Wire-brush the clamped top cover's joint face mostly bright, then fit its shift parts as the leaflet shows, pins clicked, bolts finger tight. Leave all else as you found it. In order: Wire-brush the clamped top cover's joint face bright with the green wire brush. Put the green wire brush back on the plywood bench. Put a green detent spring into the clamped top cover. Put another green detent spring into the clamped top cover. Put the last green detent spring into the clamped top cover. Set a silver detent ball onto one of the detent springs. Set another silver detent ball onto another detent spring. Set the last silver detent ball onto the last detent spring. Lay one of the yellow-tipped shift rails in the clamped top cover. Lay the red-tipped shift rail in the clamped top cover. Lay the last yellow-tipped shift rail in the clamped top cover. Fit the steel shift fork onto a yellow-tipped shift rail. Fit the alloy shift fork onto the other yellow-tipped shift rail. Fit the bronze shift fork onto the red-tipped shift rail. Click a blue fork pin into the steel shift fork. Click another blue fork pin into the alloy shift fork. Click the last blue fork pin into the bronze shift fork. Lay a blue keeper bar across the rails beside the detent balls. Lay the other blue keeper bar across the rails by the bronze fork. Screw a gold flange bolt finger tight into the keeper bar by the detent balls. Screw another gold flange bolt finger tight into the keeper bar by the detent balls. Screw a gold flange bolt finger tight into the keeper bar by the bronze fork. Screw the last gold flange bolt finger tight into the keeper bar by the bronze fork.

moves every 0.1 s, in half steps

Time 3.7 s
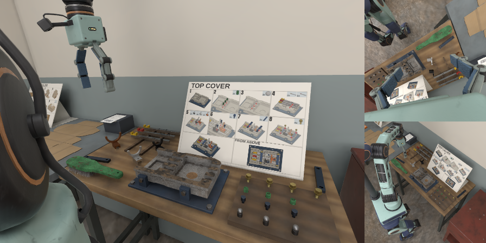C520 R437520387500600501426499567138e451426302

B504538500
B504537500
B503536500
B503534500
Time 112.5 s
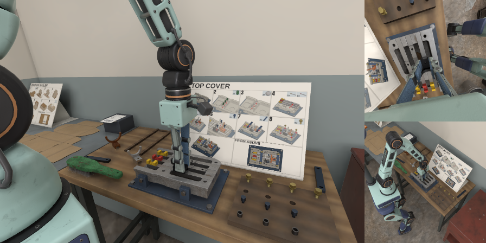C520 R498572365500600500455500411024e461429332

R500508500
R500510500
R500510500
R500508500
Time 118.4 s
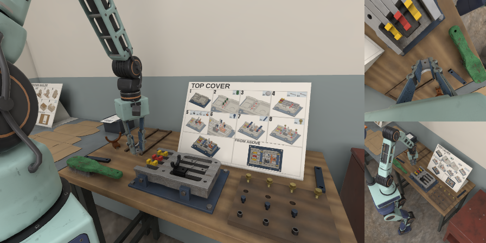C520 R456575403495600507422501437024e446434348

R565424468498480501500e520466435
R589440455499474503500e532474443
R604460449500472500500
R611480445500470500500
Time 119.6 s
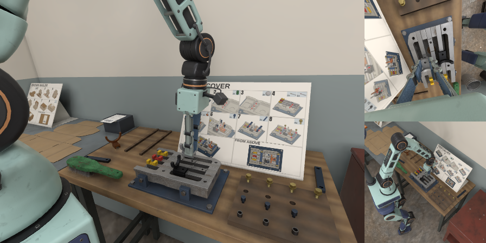C520 R505568378492600504456500410024e469432335

hold
R500500500
hold
hold
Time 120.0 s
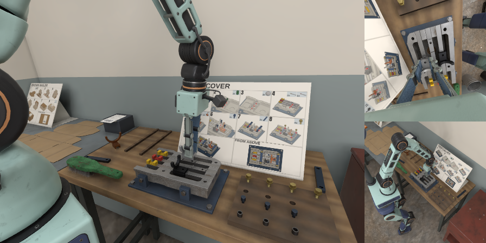C520 R505569378492600504456500410024e469433336

R500504500
R500508500
R501510502
R501510502
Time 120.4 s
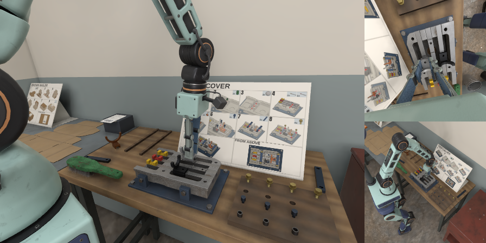C520 R505570378492600504456500410024e469433336

R500510500
R500510500
R500510500500502500500
R500510500
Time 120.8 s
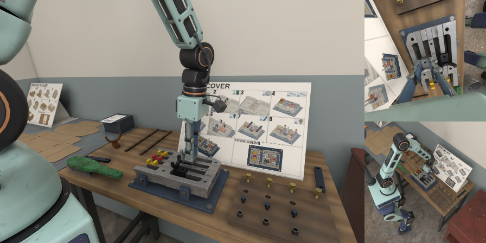C520 R505572378492600504455500411024e471434338

R500510500
R500510500
hold
R500506500
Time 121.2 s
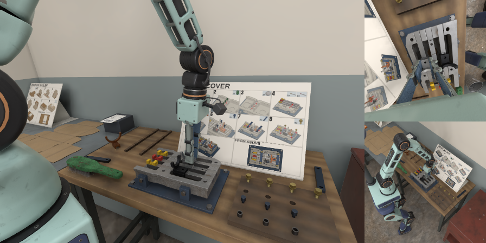C520 R505574378492600504455500411024e471435338

hold
hold
R500504500500500500510
R500502500500500500506
hold
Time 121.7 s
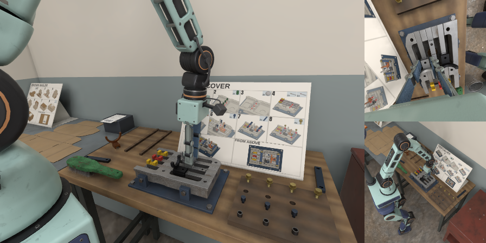C520 R505574378492600504455500411030e471435338

hold
R500498500
hold
hold
hold
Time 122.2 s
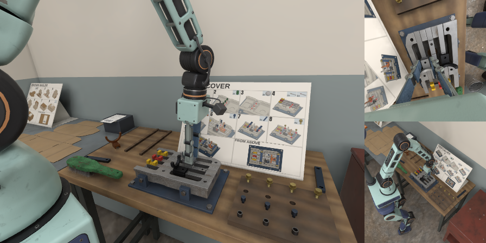C520 R505574378492600504455500411030e471435338

R500484500
R498466501500500500508
R495448504
R485436511500502500500
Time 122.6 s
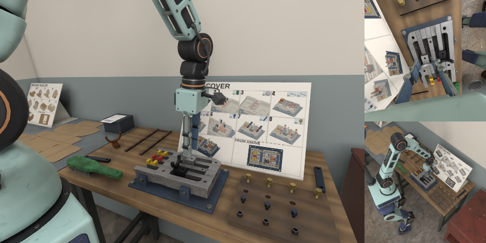C520 R504567378492600504455500411038e468432335

R463432529499506498500
R436438547497508499500
R415458561497512499500
R404478570497514499500e452496514
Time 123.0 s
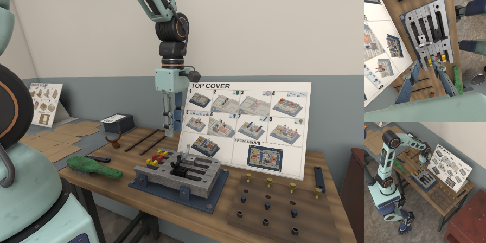C520 R489554389494600504448500415038e458427331

R398492572499516498500
R396498573498516496500
R398500572498516496500
R398502572497518499500
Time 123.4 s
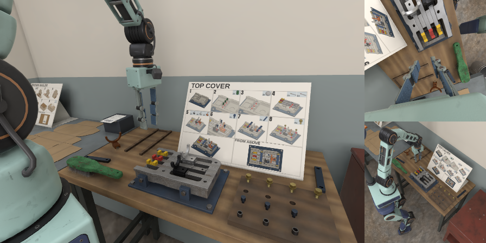C520 R470553403497600503440501420038e448429337

R397502575497518499500
R401502573499518498500
R396502573499516498500
R398506572499516498500
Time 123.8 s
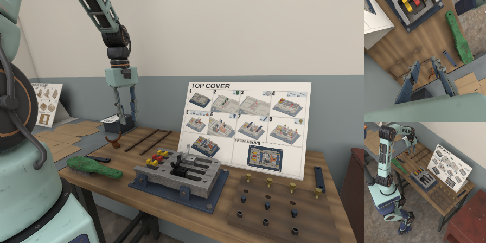C520 R444553422499600501428500430038e440433347

R402520571499516498500e450538556
R408534566500514500500e451546558
R423548555500510500500
R447558538500508500500
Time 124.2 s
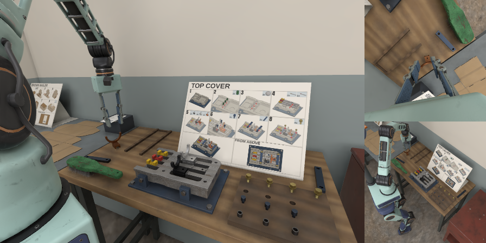C520 R426562435500600499422500437038e430444360

R471560523
R488556512503502501500
R497544503
R500532500
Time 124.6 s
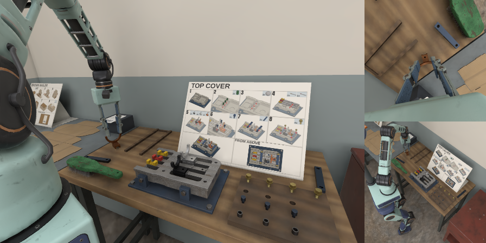C520 R423573437500600500421500439038e427451367

R500516500
hold
R500500500
hold
R500502500
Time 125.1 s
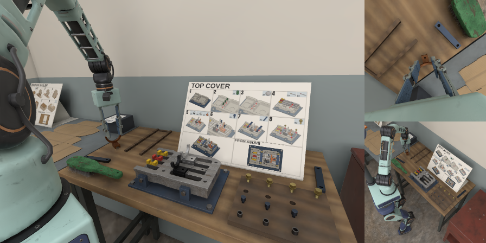C520 R423574437500600500421500439038e427451367

R501512502
R501524502
R501532502
R501532502
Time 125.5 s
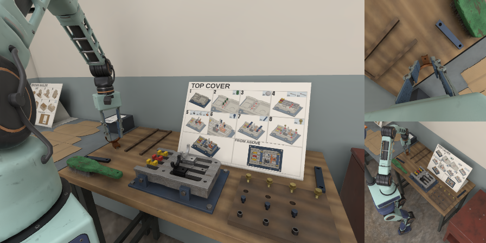C520 R423579438500600500421500439038e427454369

R501528502
R500526500
R500524500
R500522500
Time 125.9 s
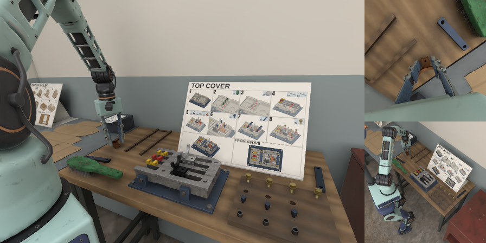C520 R423585438500600500421500439038e427457372

hold
hold
R499500498500500500474
hold
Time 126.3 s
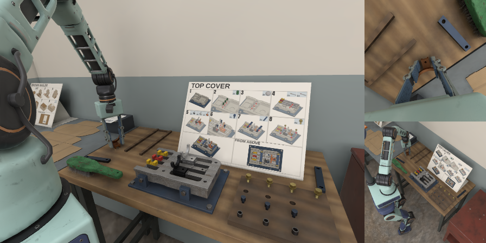C520 R423586438500600500421500439036e427458372

hold
hold
hold
hold
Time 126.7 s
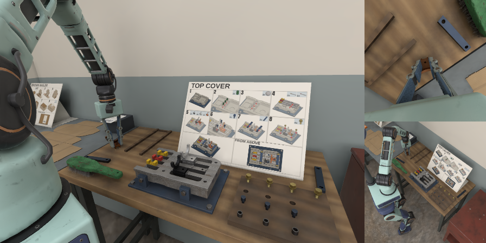C520 R423586438500600500421500439024e427458372

hold
hold
R500484500
R502466499
R506444498
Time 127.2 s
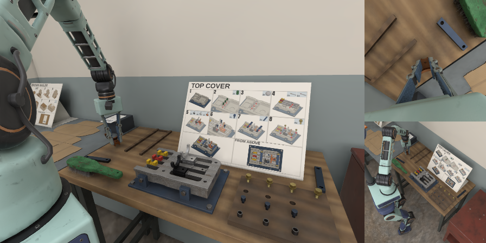C520 R423581437500600500421500439024e427456371

R510428493
R524414481500496500500
R540408467500492500500
R562416452500490500500e527438436
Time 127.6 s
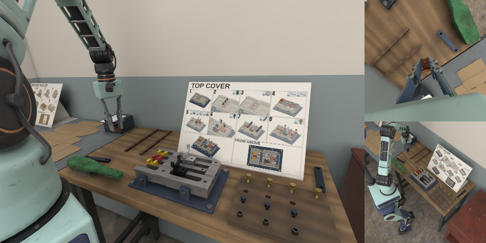C520 R429563432500600501424501436024e431445361

R580430437498488501500
R591452428498488501500
R596470424497488499500
R597484421497486499500
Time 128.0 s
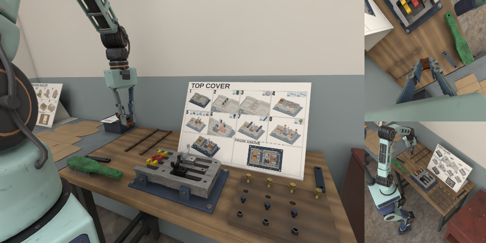C520 R449554416500600501430500429024e440433347

R597492421497484499500
R599498420500484500500
R599500420500484500500
R597498421497486499500
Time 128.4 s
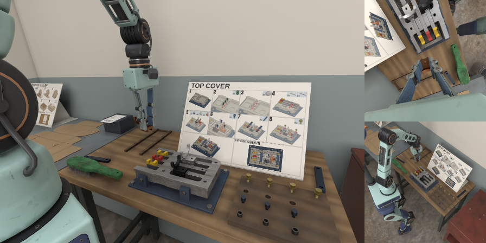C520 R471553399500600501439500421024e448428336

R598498423497486499500
R598500423499486498500
R599500420500486500500
R599502420500486500500e523496482
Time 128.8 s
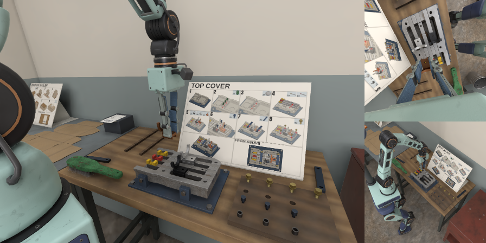C520 R493553381499600501448500415024e454426328

R595510427499488498500
R583526434499490498500
R568540445499492498500
R546548465499494498500
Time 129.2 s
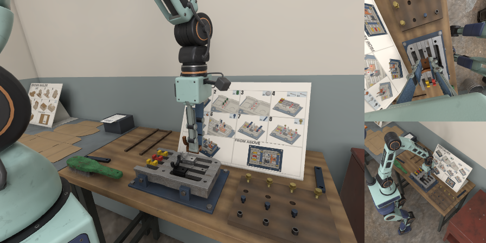C520 R509560368500600501454500411024e461427328

R523550482
R508544492
R504532498
R500514500
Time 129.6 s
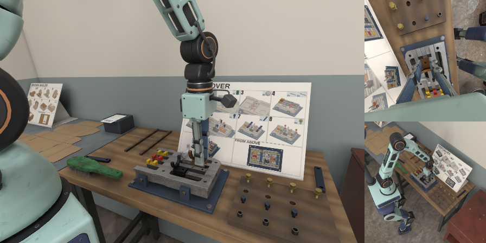C520 R511569366500600500455500411024e467431333

hold
R500498500
hold
hold
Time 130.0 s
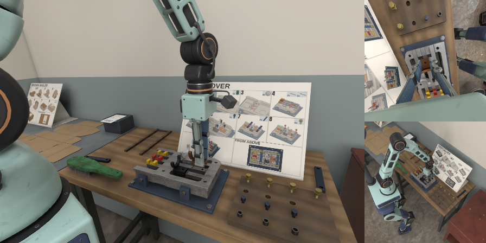C520 R511569366500600500455500411024e467431333

hold
R500502500
R500506500
R499508498
R497510499
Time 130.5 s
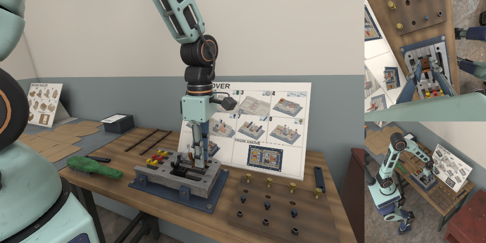C520 R511570366500600500455500411024e468431334

R497510499
R500510500
R500508500
R500508500
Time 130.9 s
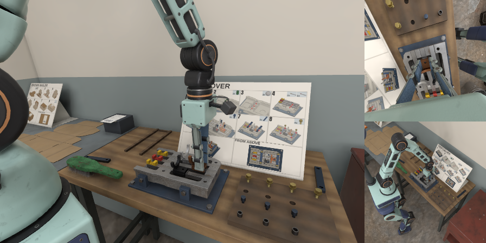C520 R511572366500600500455500411024e469432335

R500510500
R500510500
R500506500
hold
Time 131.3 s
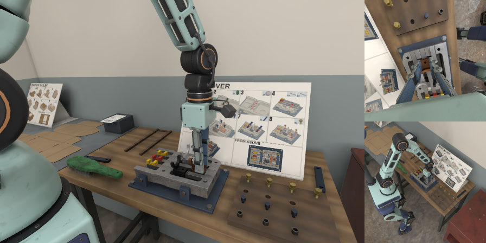C520 R511574366500600500455500411024e470433336

R500502500
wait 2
R500502500500500500510
R500500500500500500506
hold
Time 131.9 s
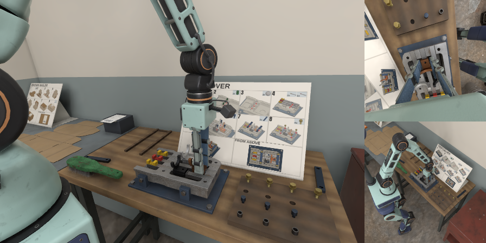C520 R511574366501600500455500411030e470433336

hold
hold
hold
R500486500
R503472497500500500492
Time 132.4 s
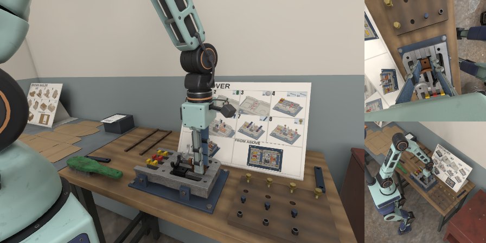C520 R511573366500600500455500411030e469433335

R518466481
R539472464
R561484443
R573496432
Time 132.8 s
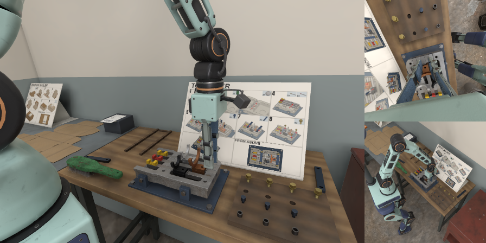C520 R519567359501600500455501411022e470430329

R573508432e540514487
R563516440e541518493
R547528453e541520500
R530538469500500500500e539522505
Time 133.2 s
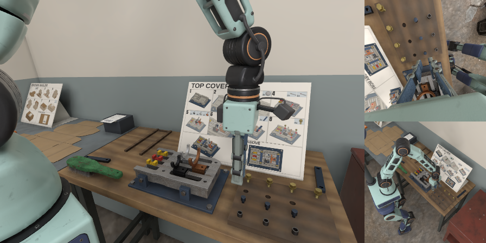C520 R532570346500600500455500411022e479434327

R515538485
R505528496
R500514500
hold
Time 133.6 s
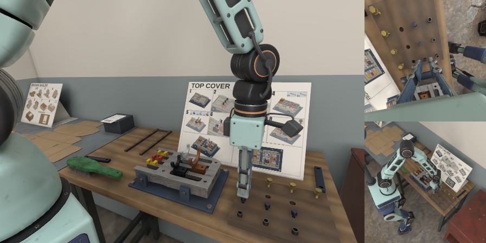C520 R535577344500600500455500411022e484437328

hold
hold
R500512500
R501524502
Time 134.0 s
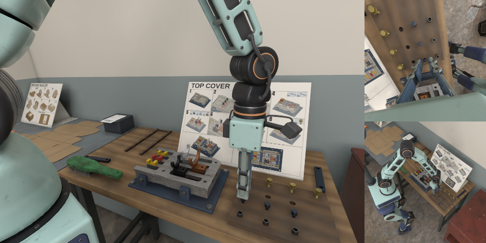C520 R535579344500600500455500411022e485438329

R501526502
R500522500
R500512500
hold
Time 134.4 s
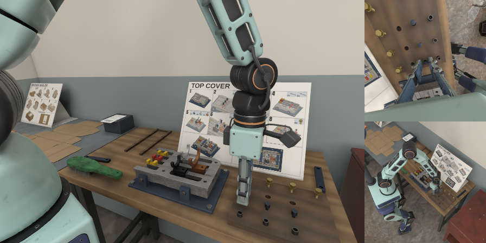C520 R535582344500600500455500411022e488440330

hold
R500500500500500500478
R500500500
hold
hold
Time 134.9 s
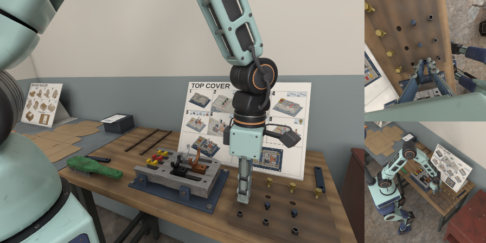C520 R535582344500600500455500411011e488440330

hold
hold
hold
hold
R500486500
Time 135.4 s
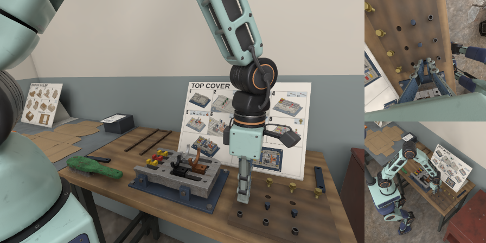C520 R535582344500600500455500411011e488440330

R500470500
R498452501
R495440504
R490424507
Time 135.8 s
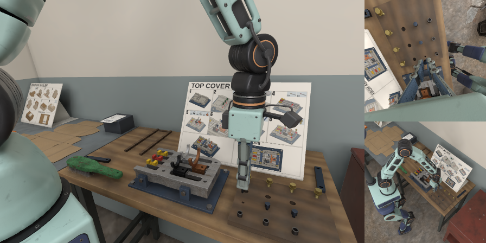C520 R534571344500600500455501411011e481435327

R481412511
R462406523
R443410533
R423430544
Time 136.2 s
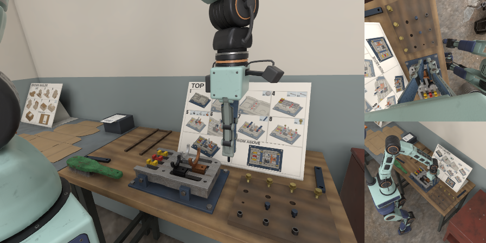C520 R524551350501600500455501411011e465426320

R408454550
R402482555
R404508555
R421538545
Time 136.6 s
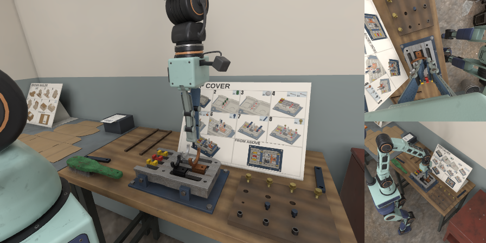C520 R504549361501600500455500411011e454423316

R445558530
R472562516
R488554507
R496542502
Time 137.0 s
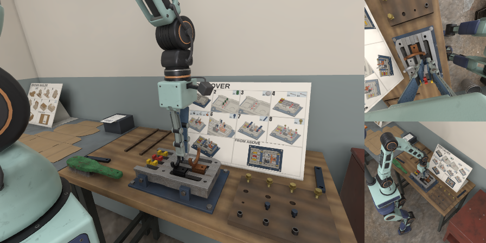C520 R498561365500600500455500411011e458425323

R500530500
R500514500
R499504498
hold
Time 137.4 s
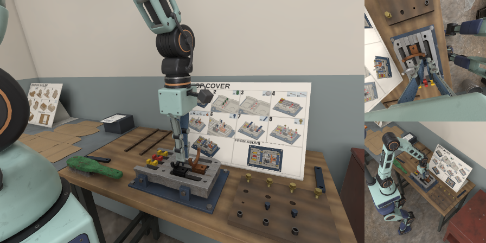C520 R498564365500600500455500411011e460426325

R500500500
hold
R500504500
R500508500
R500510500
